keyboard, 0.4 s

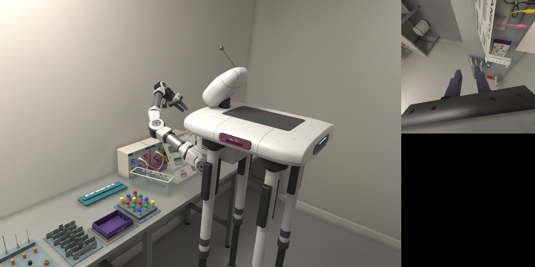R -81 534 1866, 69 68 25, -69 51 52, 29. Base. Camera 966, 2 35 94, 100 -6 0

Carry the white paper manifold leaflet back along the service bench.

esc
